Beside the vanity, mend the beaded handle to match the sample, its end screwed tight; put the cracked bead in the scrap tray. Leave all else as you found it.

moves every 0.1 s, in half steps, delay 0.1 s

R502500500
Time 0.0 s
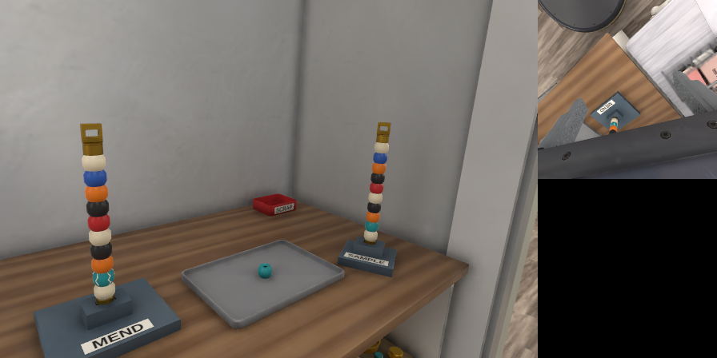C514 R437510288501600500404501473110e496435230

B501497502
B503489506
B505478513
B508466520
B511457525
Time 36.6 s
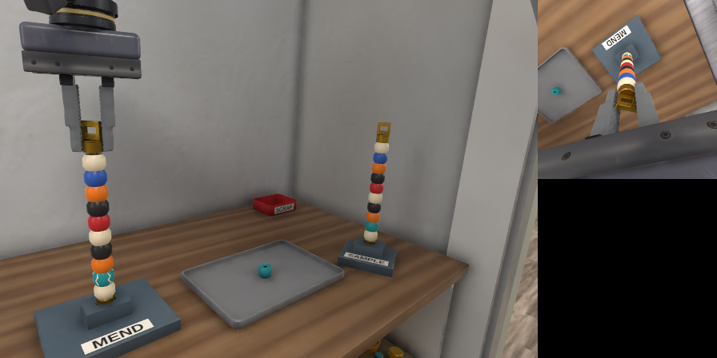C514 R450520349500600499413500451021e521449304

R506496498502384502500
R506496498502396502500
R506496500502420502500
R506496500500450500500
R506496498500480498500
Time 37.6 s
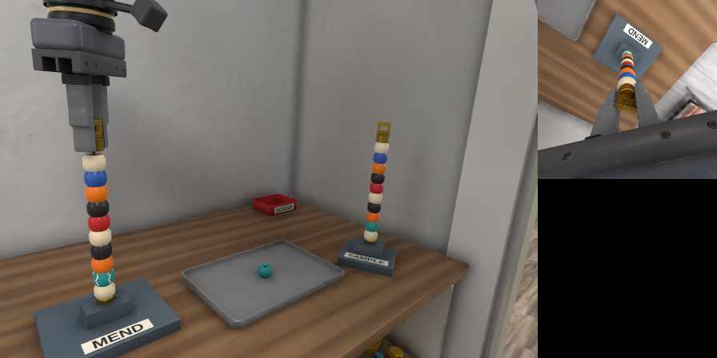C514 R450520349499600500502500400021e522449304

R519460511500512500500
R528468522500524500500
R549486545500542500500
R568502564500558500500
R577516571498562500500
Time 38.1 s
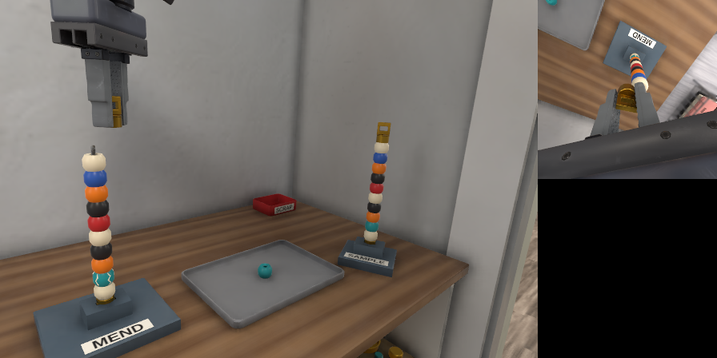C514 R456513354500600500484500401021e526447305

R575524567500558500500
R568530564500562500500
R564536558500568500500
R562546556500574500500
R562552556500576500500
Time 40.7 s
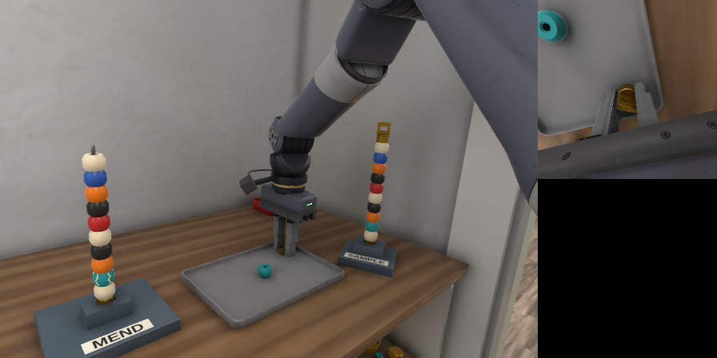C514 R512579406500600500434500575021e537468344

hold
hold
R500496498
R500482498
R500462498
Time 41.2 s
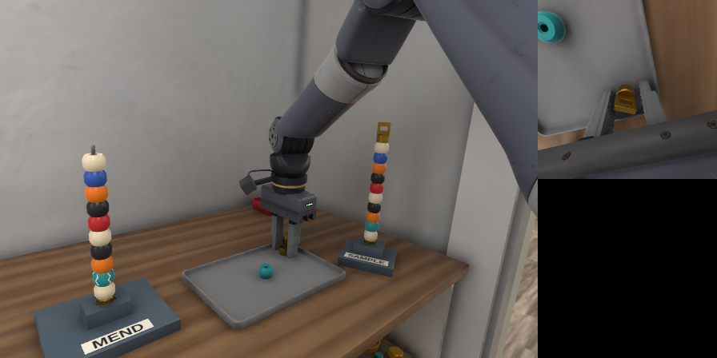C514 R512579406500600500434500575032e537468344

R500434496
R495414490500500502510
R484416477497506508500
R471436462493512515500
R454446443491520521500
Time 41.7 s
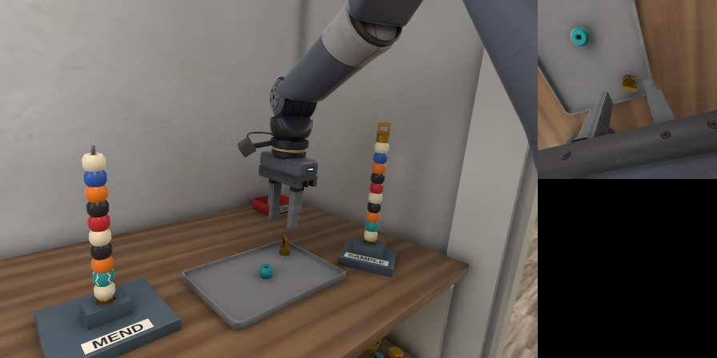C514 R510562404497600499435499576042e539460337

R443450428490526527500
R437452422490528529500
R434450418488528529500
R435452420488526529500
R435450420488526531500
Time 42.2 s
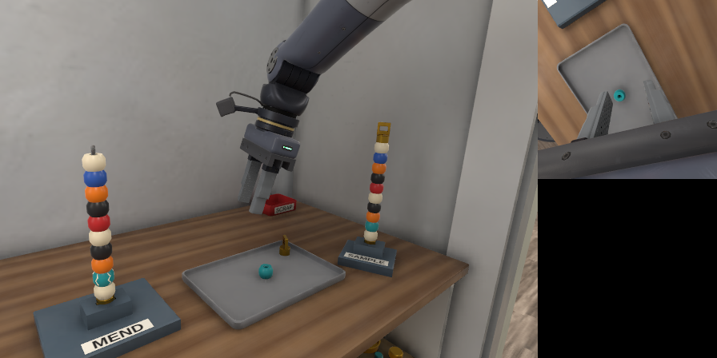C514 R495549386474596494455493589042e542449323

R435448420488528531500
R437450422488528531500
R435448422488528531500
R437448424490526529500
R437448424490526529500
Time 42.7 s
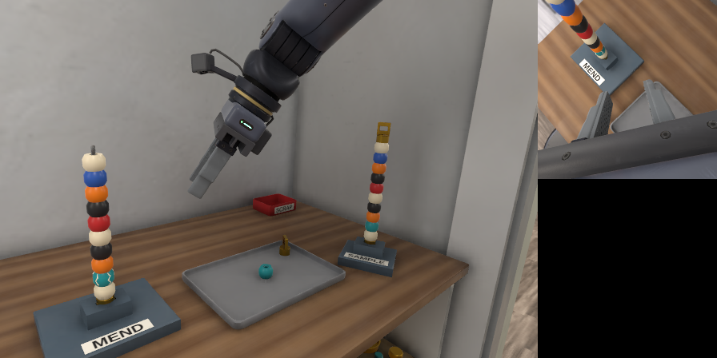C514 R475534363444583496484494599042e546441306

R443452430490524529500
R456464447491520523500
R474476466495512514500
R489488485496504506500
hold
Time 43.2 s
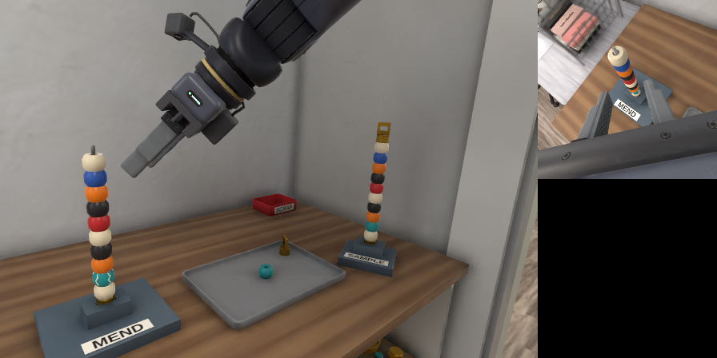C514 R463524348430571502503500600042e550437293

hold
hold
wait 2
R500500502
hold
hold
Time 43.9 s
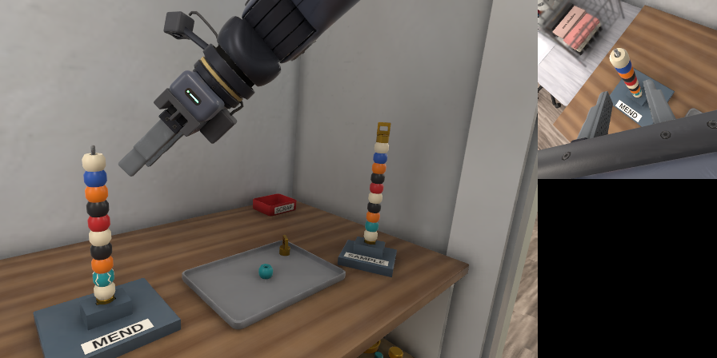C514 R463524349429571502502500600042e550437293

hold
R486498499
R470498500
R456498499
R450496499500502502500
R454498499
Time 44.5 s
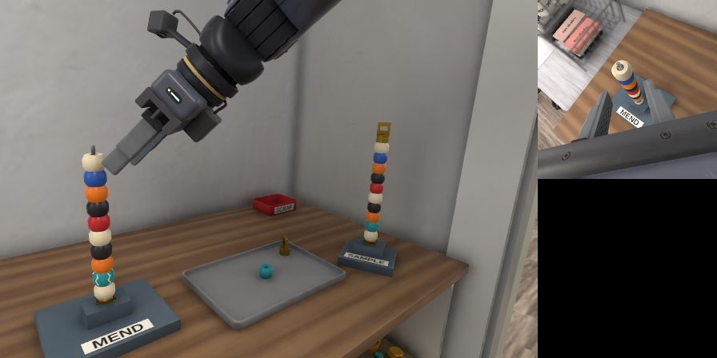C514 R458524349429571502502500600042e547438295

R464498500
R480498499
hold
hold
R502498500
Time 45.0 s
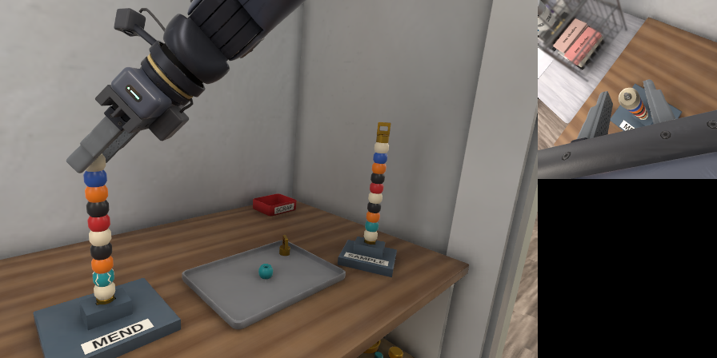C514 R448524349429570502503500600042e543439297

R502498500500500500475
hold
hold
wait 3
R502496500500500500492
R502488500
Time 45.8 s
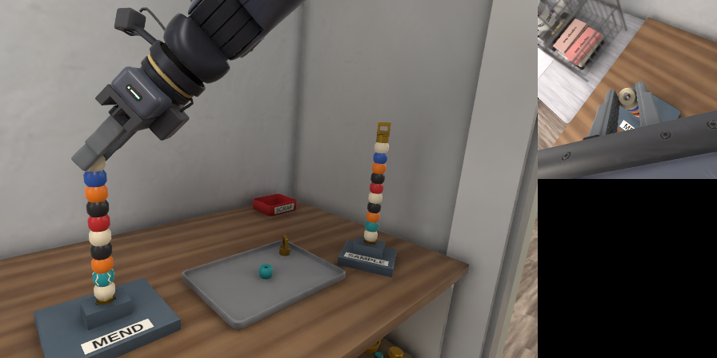C514 R448524349429570502503500600024e543439297

R502476500
R502454500
R506438502
R523440520
R545458541
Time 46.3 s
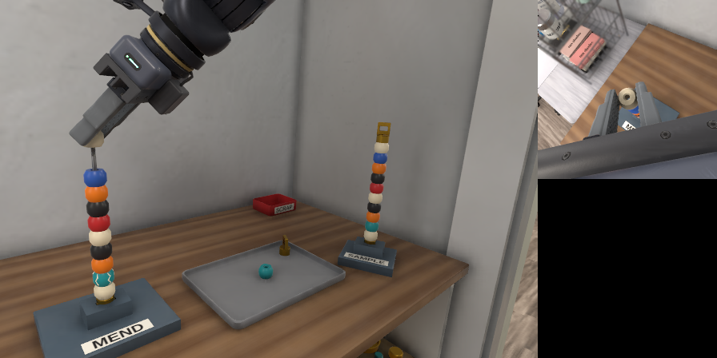C514 R449515349429570502503500600024e546438294

R558494554
R560532558
R554562553
R547578545500504500500
R541582539
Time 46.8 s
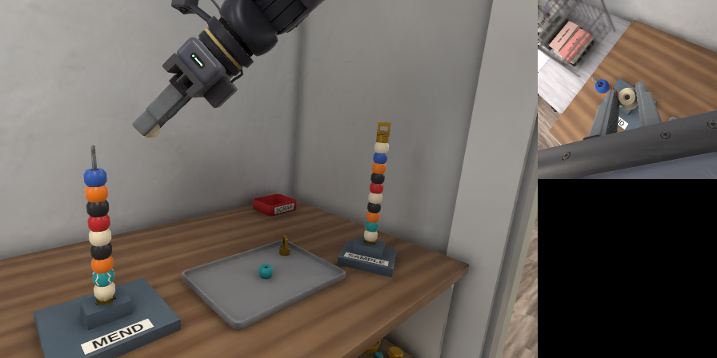C514 R461515361429570502503500600024e548438299

R541586537502504498500
R541586539
R539584538500504500500
R539584538
R538584536500504500500
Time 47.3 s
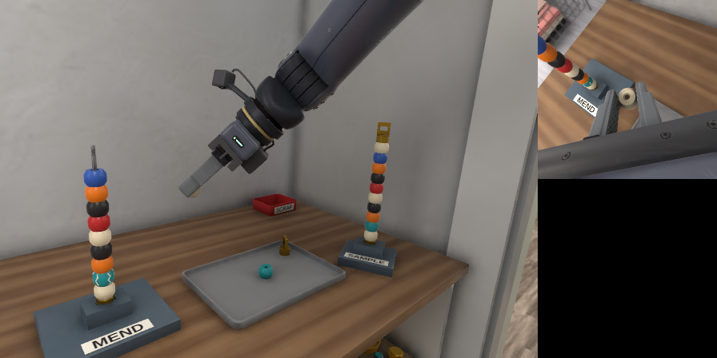C514 R473540373429570505507500600024e545444313

R536588534
R532590530
R521588521500502500500
R511582509
R506566504
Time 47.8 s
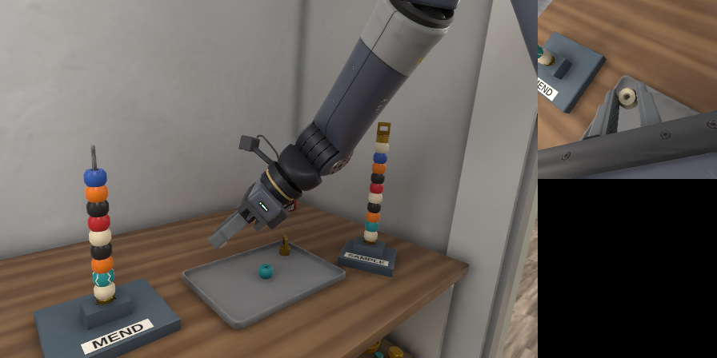C514 R482564381429570506509501600024e542454331

R504552500
R500532498
R500518498
R500508500
hold
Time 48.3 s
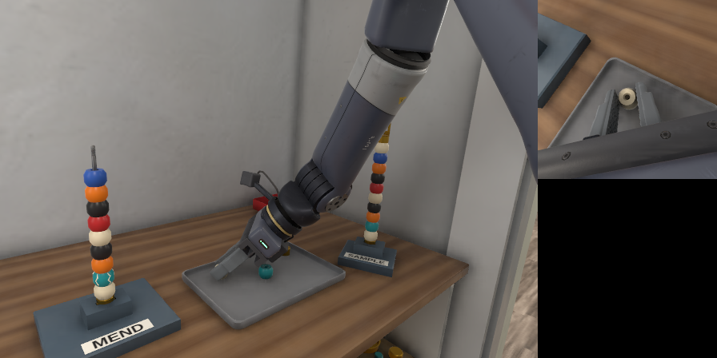C514 R482577381429570506509500600024e539462338

hold
R502502500500500498511
hold
hold
hold
